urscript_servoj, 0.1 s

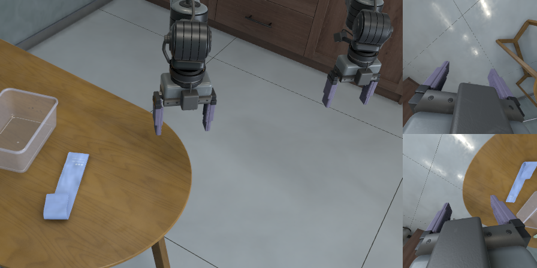R joints 23 3 7 77 3 -100 -10, 556 -319 229, 0 0 -100, 0 -100 0, 94. L joints 4 -1 -16 91 0 -96 16, 445 130 168, 0 0 -100, 0 -100 0, 94. Torso joints 615. Base. Camera 1355 -531 963, -70 23 -67, 22 97 9
servoj([0.3943, 0.0569, 0.1147, 1.3425, 0.0512, -1.7407, -0.1779]) # right
rq_move(0) # right
servoj([0.0778, -0.0219, -0.2798, 1.5879, 0.0049, -1.6689, 0.2757]) # left
rq_move(0) # left
set_torso([0.615])
set_base([0.000, 0.000, 0.0000])

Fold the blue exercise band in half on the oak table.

servoj([0.3943, 0.0573, 0.1144, 1.3524, 0.0509, -1.7509, -0.1777]) # right
servoj([0.0769, -0.0216, -0.2801, 1.5990, 0.0053, -1.6791, 0.2756]) # left
set_torso([0.600])
set_base([0.000, 0.000, -0.0002])
